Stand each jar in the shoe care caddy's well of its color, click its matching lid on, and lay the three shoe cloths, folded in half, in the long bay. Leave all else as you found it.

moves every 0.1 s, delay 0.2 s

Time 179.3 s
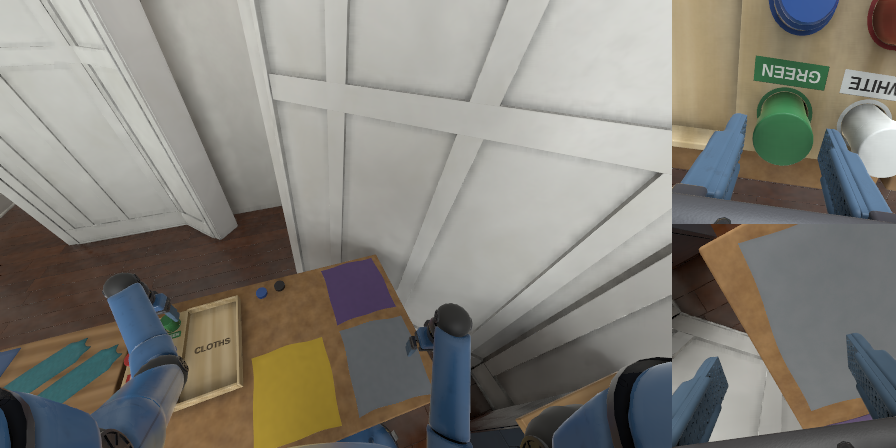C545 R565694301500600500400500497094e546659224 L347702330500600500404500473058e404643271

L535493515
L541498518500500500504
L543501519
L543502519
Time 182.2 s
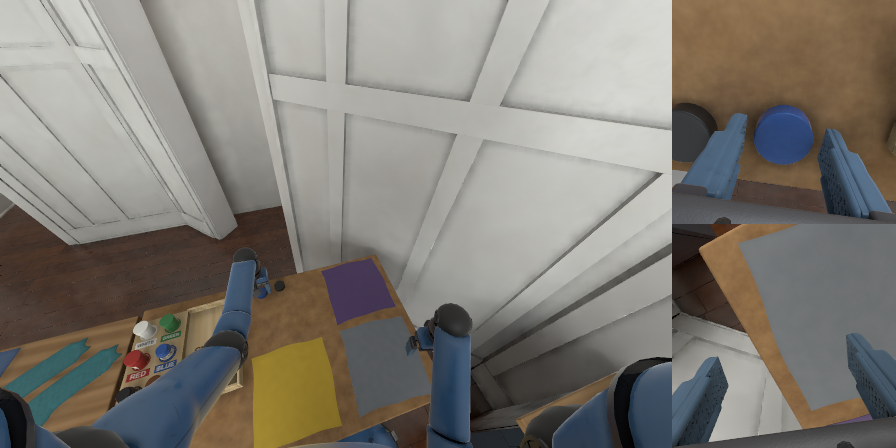C545 R565694301500600500400500497094e546659224 L419718364500600499404500473058e433644284

hold
L501500498501500500460
L501500498500500500460
L500499498500500500460
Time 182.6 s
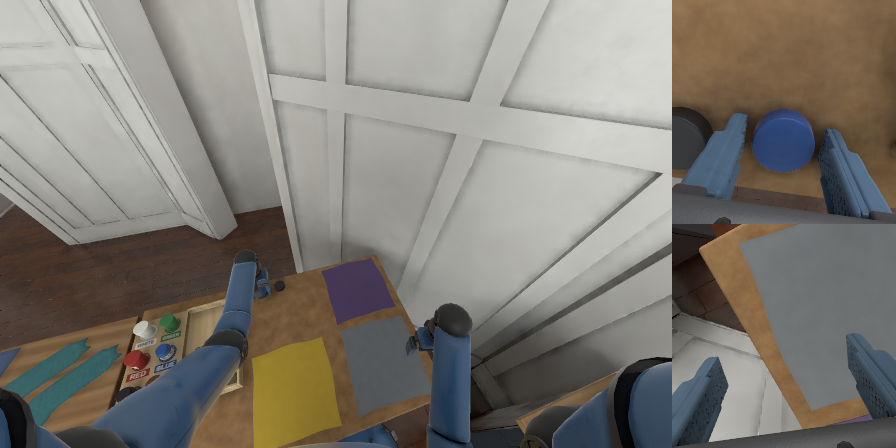C545 R565694301500600500400500497094e546659224 L419720364500600500404500473058e433644284

L500499498
L500500497500500500460
L500500497500500500490
L500500498500500500490
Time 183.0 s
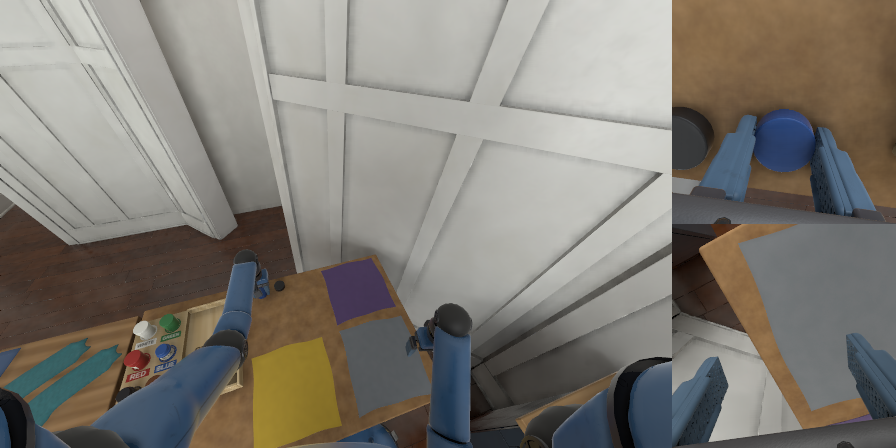C545 R565694301500600500400500497094e546659224 L419720364500600500404500473043e433644284

L500500498500500500490
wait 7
L500500499
hold
hold
hold
L500494498
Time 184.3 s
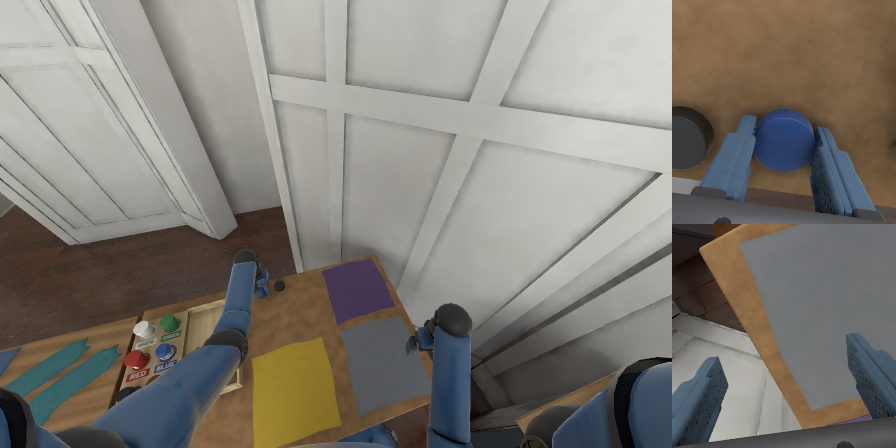C545 R565694301500600500400500497094e546659224 L419720365500600500404500473043e432644285

L500486498
L500477498
L500470498
L497463495
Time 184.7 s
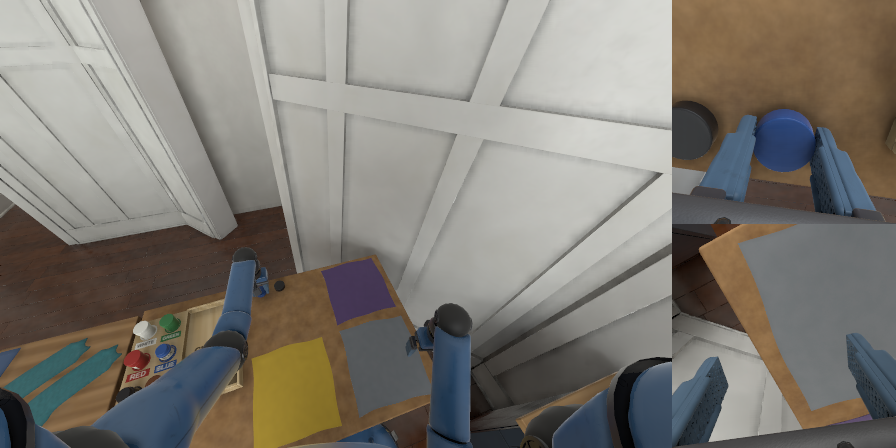C545 R565694301500600500400500497094e546659224 L419716364500600500404500473043e433645284

L491461490
L481470481
L471482473500500500500
L465492467
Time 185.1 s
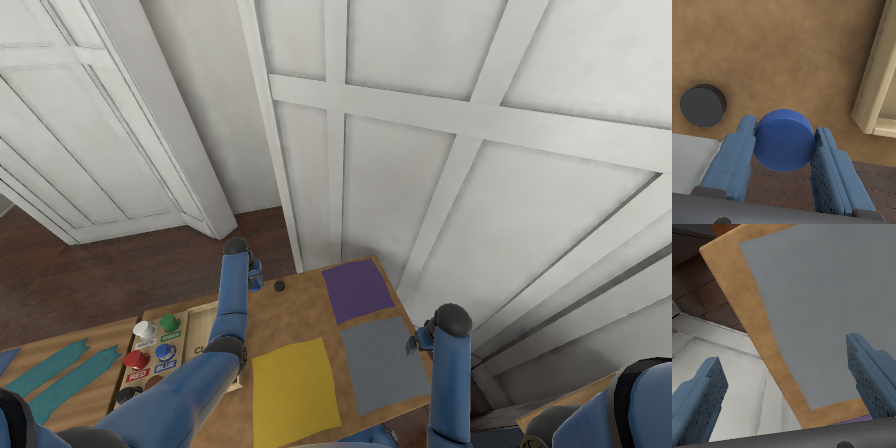C545 R565694301500600500400500497094e546659224 L417702363500600500404500473043e432646281

L464498466
L464501466
L464501466
L464501466
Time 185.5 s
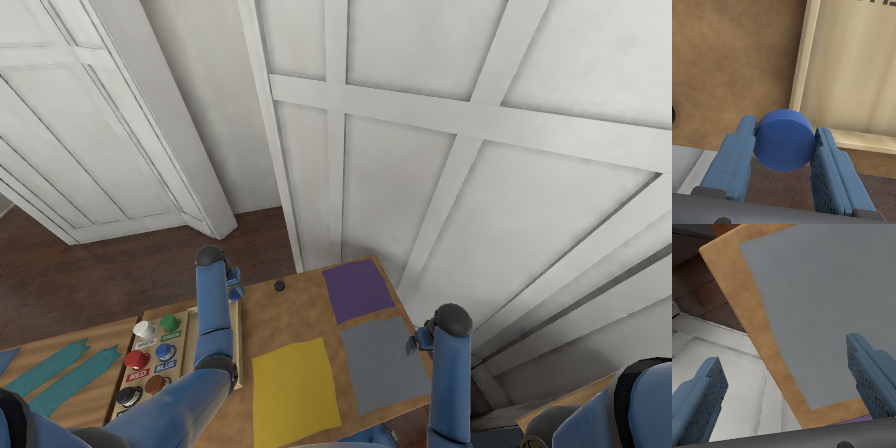C545 R565694301500600500400500497094e546659224 L401697349500600500404501473043e428650272

L465500466
L465500466
L464501466
L464501466
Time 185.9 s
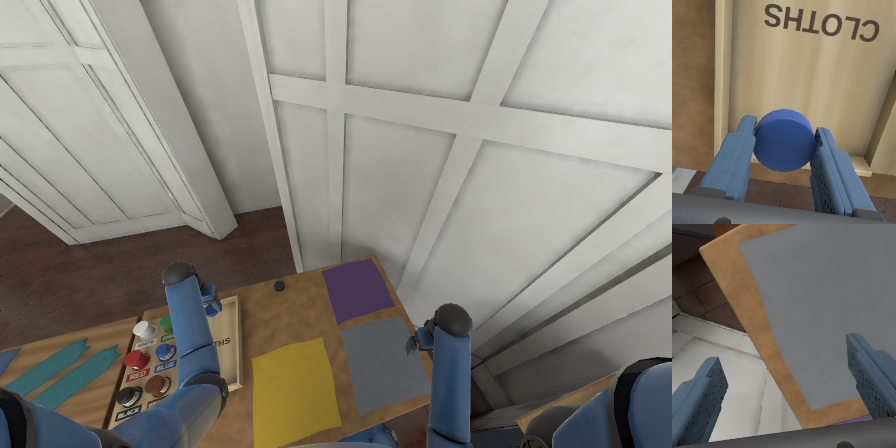C545 R565694301500600500400500497094e546659224 L385697334500600500404500473043e425653264

L464500466
L465500467
L467501468
L471501472
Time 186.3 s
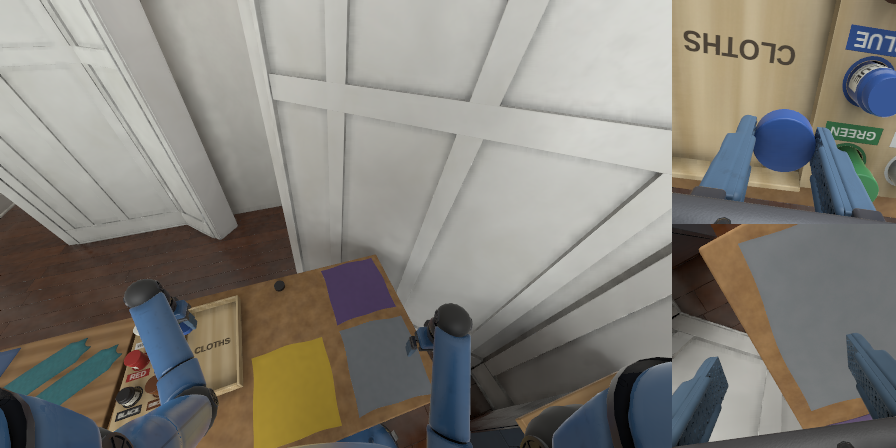C545 R565694301500600500400500497094e546659224 L369697320500600500404500473043e421654258

L476500477
L482500483
L487500488
L493500493
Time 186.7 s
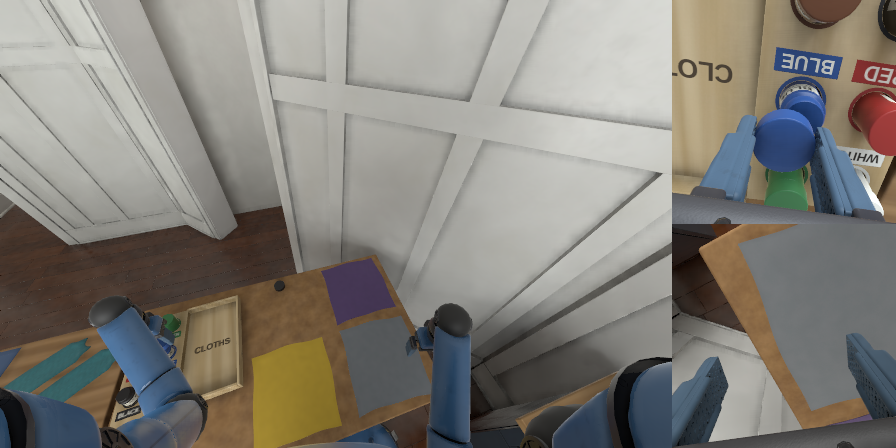C545 R565694301500600500400500497094e546659224 L357697309500600500404500473043e417654255

hold
hold
hold
L501502499
L501503499
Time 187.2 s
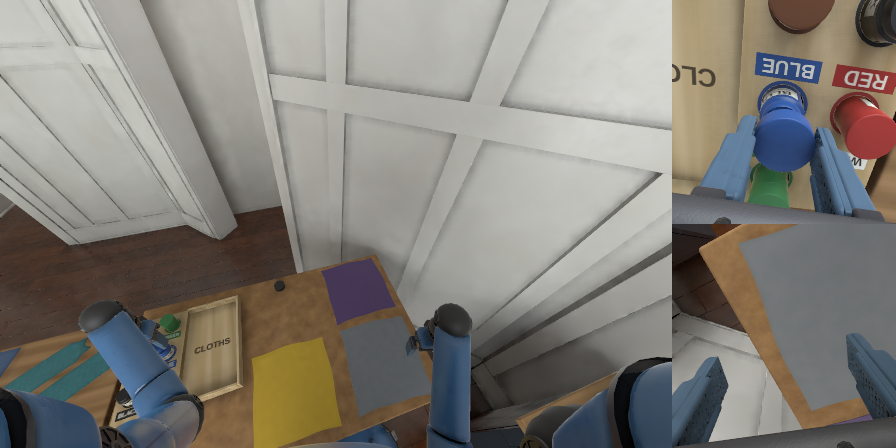C545 R565694301500600500400500497094e546659224 L354697307500600500404500473043e415654255

L501504499
L501505499
L501506499
L501506499
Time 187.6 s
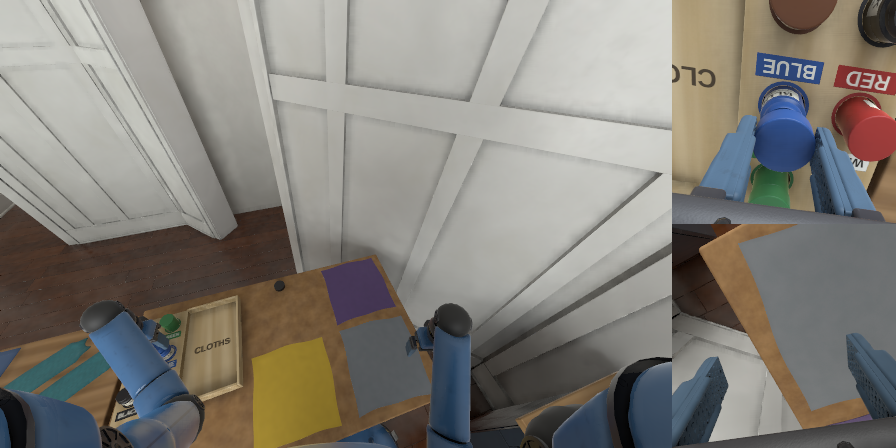C545 R565694301500600500400500497094e546659224 L354698307500600500404500473043e416654254

L501506499
L500506499
L500506499
L500506499
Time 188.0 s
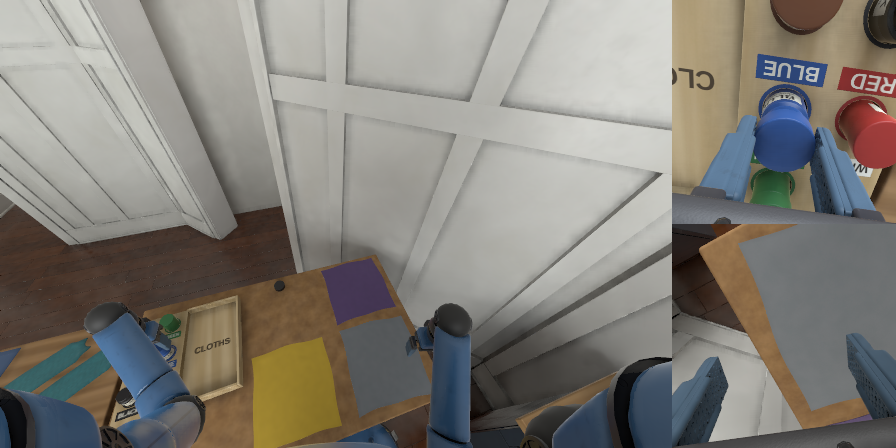C545 R565694301500600500400500497094e546659224 L355700307500600500404500473043e416654254

L500506498
L500507499
L500507499
L500506499
